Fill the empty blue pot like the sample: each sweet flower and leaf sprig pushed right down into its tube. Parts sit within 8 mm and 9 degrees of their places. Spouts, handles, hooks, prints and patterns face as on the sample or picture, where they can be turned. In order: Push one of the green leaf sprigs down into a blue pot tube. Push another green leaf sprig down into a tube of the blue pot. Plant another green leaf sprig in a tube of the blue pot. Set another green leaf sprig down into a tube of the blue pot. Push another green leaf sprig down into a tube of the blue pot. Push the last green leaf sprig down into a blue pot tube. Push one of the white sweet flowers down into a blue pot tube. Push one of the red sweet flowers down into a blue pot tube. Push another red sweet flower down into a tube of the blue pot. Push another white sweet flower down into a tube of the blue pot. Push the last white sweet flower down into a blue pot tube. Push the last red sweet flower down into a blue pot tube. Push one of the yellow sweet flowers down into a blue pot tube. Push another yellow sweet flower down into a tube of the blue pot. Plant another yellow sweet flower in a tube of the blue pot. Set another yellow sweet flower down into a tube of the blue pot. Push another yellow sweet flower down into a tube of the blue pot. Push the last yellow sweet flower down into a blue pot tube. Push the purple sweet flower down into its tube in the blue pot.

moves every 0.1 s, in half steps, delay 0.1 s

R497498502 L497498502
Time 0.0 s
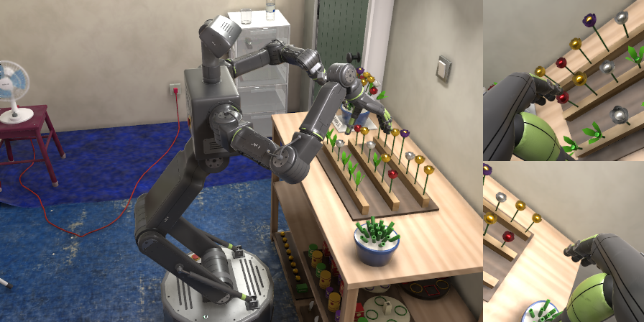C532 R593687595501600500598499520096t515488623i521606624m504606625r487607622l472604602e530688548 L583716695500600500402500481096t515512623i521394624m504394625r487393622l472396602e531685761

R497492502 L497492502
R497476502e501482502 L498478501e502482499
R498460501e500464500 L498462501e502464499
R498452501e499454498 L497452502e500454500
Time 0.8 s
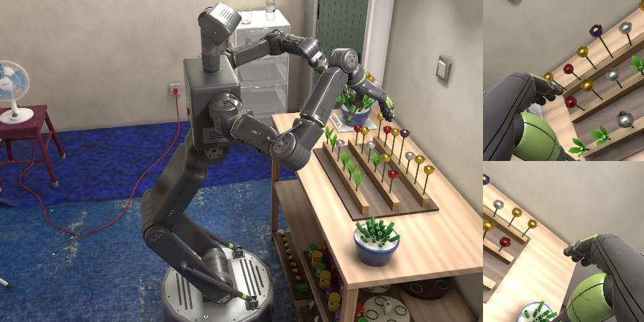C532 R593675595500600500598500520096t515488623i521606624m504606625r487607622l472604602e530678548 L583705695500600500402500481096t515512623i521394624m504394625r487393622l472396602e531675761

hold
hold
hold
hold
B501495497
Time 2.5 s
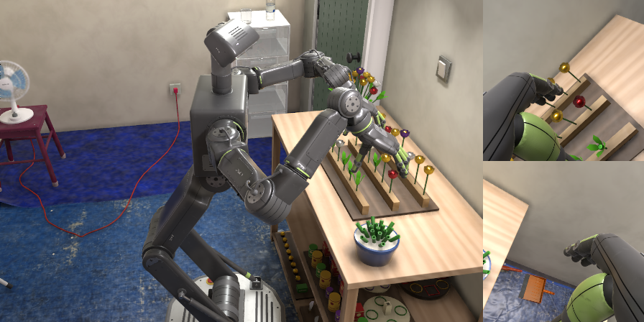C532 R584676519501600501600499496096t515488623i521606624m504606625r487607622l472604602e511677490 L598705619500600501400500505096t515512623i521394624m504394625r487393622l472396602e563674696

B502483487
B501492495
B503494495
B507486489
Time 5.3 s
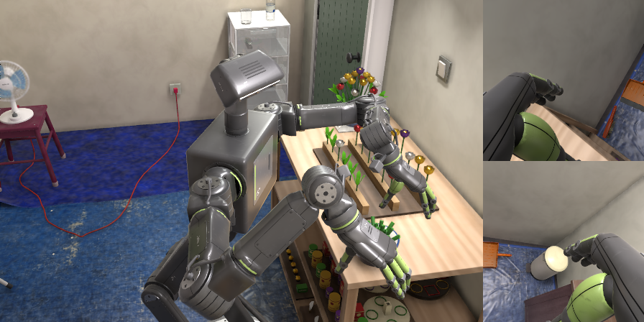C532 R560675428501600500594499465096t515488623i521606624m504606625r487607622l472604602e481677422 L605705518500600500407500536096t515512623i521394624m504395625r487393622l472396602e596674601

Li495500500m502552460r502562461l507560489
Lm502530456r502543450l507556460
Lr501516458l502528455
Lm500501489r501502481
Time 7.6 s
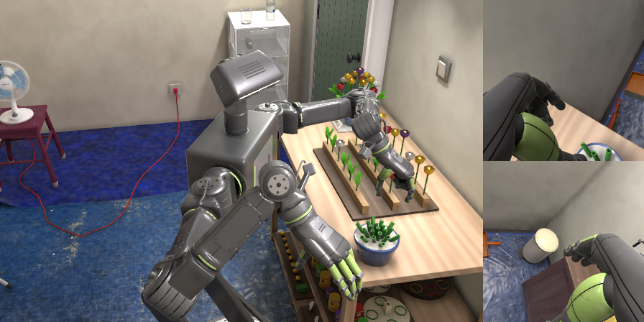C532 R534676429501600499583499444096t515488623i521606624m504606625r487607622l472604602e460679424 L604711545501600500409501540038t515492625i515421626m506457575r490460566l479461560e592681630

R400500505501528502500 L495522602501506502500t500492500i500502500e451512610
R399500508501528502500 L495524602500506500500t500495499i501510498m500500499r500500499l500500499e439514611
R400500510500530500500 L495524602500506500500t500499500i500501500r500499500e426510609
R404500508500528500500 L496524604500506500500t500493499i500506499r500500499
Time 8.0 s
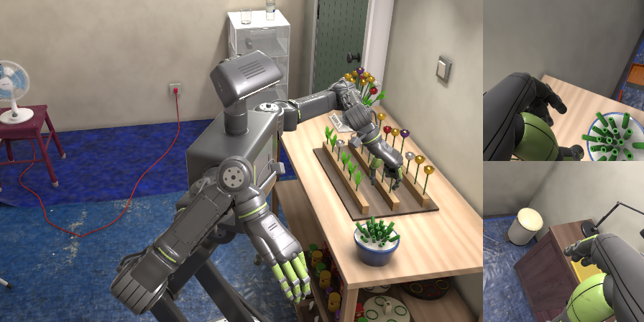C532 R514676430501600500570499429096t515488623i521606624m504606625r487607622l472604602e447680428 L603715564501600500410501544027t515484625i516427625m506457574r490460566l478461560e583683648

R408502507501526502500e413498554 L494524605501506502500t500499500i500495501r500500501
R428502505499518503500e420490557 L494524605501506502500t500501500m500500501l501500500
R451502504499508503500e438492548 L496526604500506500500t500503500i500496500
R476502503e467496527 L496530601500506500500
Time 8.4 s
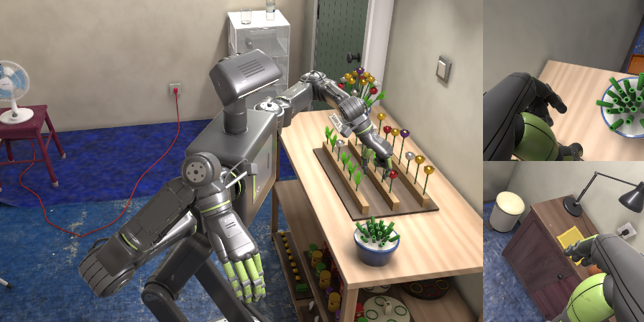C532 R495677431500600500557500418096t515488623i521606624m504606625r487607622l472604602e426680441 L601722589500600500413500549028t515483624i516423626m506457574r490460566l479461559e554683674

Re491496508 L498530600500506500500
R503500498500500500500 L498532600501506502500
L497534598501506502500
L497536598500506500500
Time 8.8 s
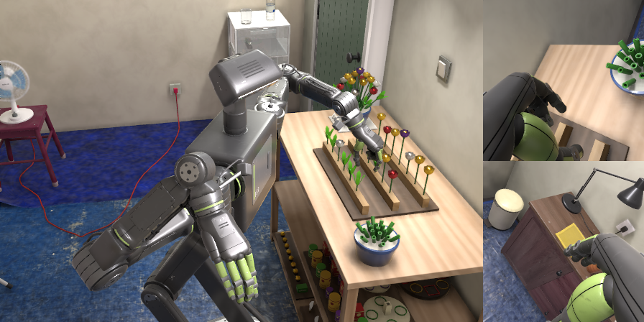C532 R494677431500600500557500418096t515488623i521606624m504606625r487607622l472604602e425680442 L601728609500600500415500553029t515484624i515423625m506457575r490460566l479461559e535680681

R502498499 L498540595500506500500
L497544591500506500500e443494502
L498548584500506500500
L500546557
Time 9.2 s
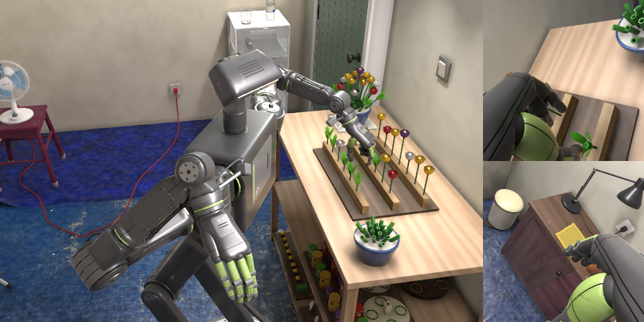C532 R494677431500600500557500418096t515488623i521606624m504606625r487607622l472604602e425680442 L600737629500600499417501556029t515484624i515423625m506457575r490460566l479461559e518677683

L500540531503502501500
L502522511
L501506502
hold
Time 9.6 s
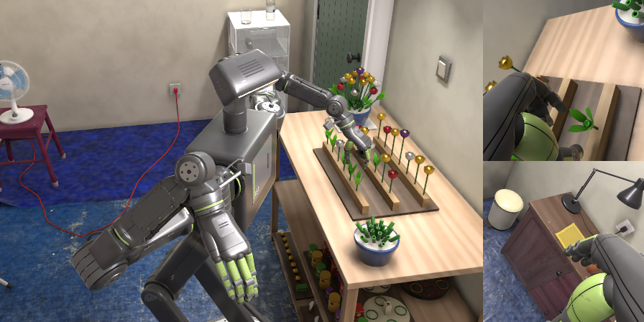C532 R494677431500600500557500418096t515488623i521606624m504606625r487607622l472604602e425680442 L600744635500600500418500557029t515484624i515423625m506457575r490460566l479461559e516676683

L502498499
hold
hold
L503498498
R503498498 L505498497
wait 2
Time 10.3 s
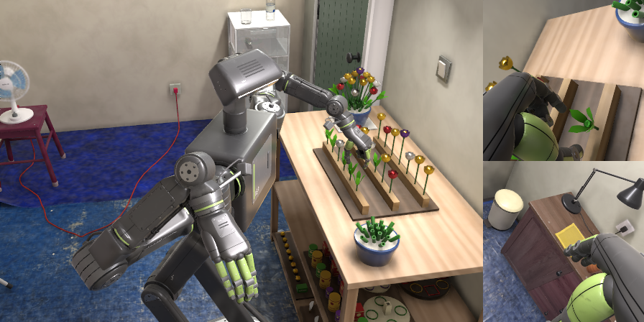C532 R495677431500600500557500418096t515488623i521606624m504606625r487607622l472604602e425680442 L600744635500600500418500557029t515484624i515423625m506457575r490460566l479461559e516676683

hold
L502500496500508500500
L503502493500518500500
L505502492500524500500
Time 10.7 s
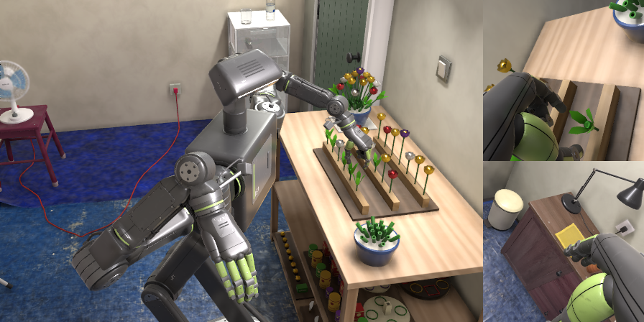C532 R495677431500600500557500418096t515488623i521606624m504606625r487607622l472604602e425680442 L600744635500600500421500561029t515484624i515423625m506457575r490460566l479461559e516676683

L506502491500528500500
L505504490498530501500
L505506490498532501500
L506506491500532500500
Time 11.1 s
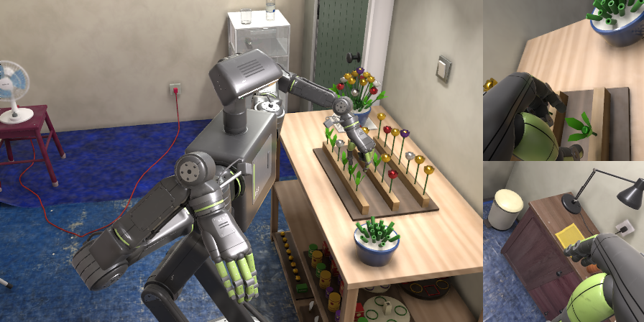C532 R495677431500600500557500418096t515488623i521606624m504606625r487607622l472604602e425680442 L601745633500600499435500576029t515484624i515423625m506457575r490460566l479461559e520678683

L506508491500530500500
L503516493500520500500
L502524496500510500500
L502532499
